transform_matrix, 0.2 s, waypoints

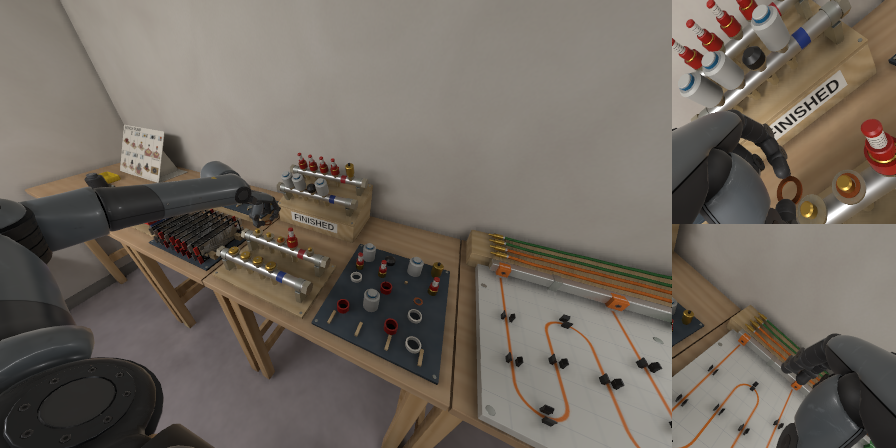R 401 -364 404, -1 0 -100, 100 0 -1, 96, tips 17 -13 122, 29 106 123, 6 107 125, -18 107 121. L 610 472 150, -1 0 -100, -100 8 0, 10, tips 17 -27 109, 25 -62 109, 6 -45 63, -14 -43 56. Base. Head 22 36. Camera 131 33 578, 75 30 -58, 37 -93 0
right matrix: 0.000 1.000 -0.006 0.401 1.000 0.000 -0.002 -0.364 -0.002 -0.006 -1.000 0.404; gripper: 0.096; thumb: 0.017 -0.013 0.122; index: 0.029 0.106 0.123; middle: 0.006 0.107 0.125; ring: -0.018 0.107 0.121
left matrix: -0.082 -0.997 -0.005 0.610 -0.997 0.082 -0.001 0.472 0.002 0.005 -1.000 0.150; gripper: 0.010; thumb: 0.017 -0.027 0.109; index: 0.025 -0.062 0.109; middle: 0.006 -0.045 0.063; ring: -0.014 -0.043 0.056
base: 0.000 0.000 0.000
head: 0.384 0.621

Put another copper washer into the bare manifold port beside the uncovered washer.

right matrix: 0.001 1.000 -0.006 0.401 1.000 -0.001 -0.002 -0.365 -0.002 -0.006 -1.000 0.403
left matrix: -0.076 -0.997 -0.003 0.611 -0.997 0.076 0.003 0.482 -0.003 0.004 -1.000 0.123; gripper: 0.000; thumb: 0.020 -0.041 0.102; index: 0.024 -0.047 0.101; ring: -0.013 -0.043 0.056
